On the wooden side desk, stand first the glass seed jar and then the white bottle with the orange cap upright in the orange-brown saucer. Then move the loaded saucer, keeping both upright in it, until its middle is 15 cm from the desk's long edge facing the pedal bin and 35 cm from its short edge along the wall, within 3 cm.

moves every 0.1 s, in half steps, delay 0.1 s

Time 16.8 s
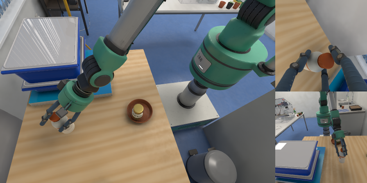C557 R425627291437570467438429467063e549483357

hold
R519498512
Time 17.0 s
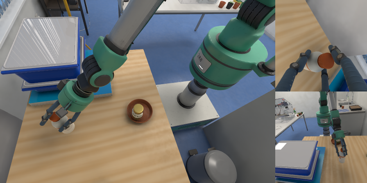C557 R425627291437570467438429467063e549483357

R538500523
R562500537
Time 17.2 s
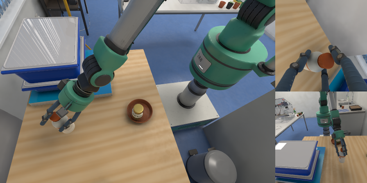C557 R426627291437570467438429467063e550482357

R576502544
R587502550
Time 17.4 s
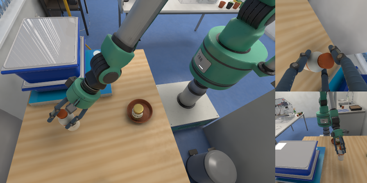C557 R432627295437570466438428468063e553479359

R588502552
R590506553
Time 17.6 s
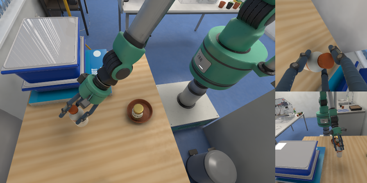C557 R442627300437570466438428468063e557475361

R591504554
R591502554500502500500
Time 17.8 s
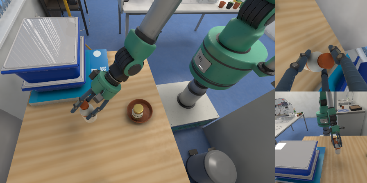C557 R451628306437570466438428468063e561471364

R589504555
R589504555
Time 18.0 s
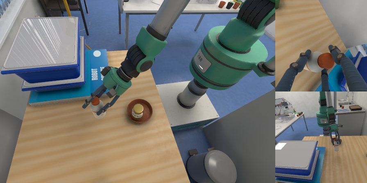C557 R461628311436570466438428468063e566467366

R590504553
R590504553
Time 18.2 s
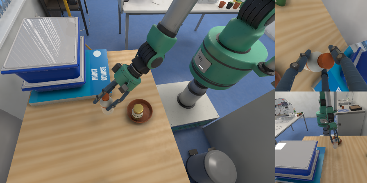C557 R471629317436569467438428468063e570464369

R590502553
R590504553503502499500
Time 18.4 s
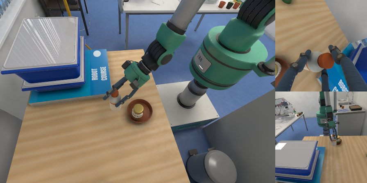C557 R480629323436569467438428468063e574461371

R589504551
R593504546
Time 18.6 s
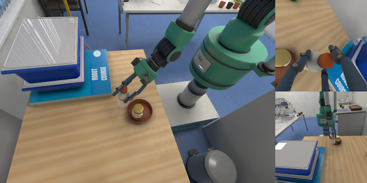C557 R490629328436570467438428468063e579459374

R593502537500498500500
R590502513500494500500
